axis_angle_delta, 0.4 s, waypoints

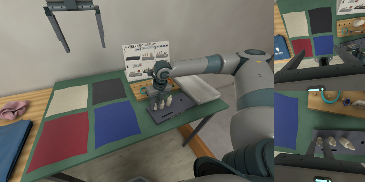R 464 -271 62, 0 1 -100, 1 -100 -1, 27. L 612 16 410, 0 0 -100, 0 -100 0, 128. Base. Head -20 43. Camera 133 -30 566, 68 -25 -68, -34 -94 0

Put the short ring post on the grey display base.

right position: 0.1 0.1 -1.6; gripper: 2.1
left position: 0.0 0.0 0.0
base: 0.0 0.0 0.0
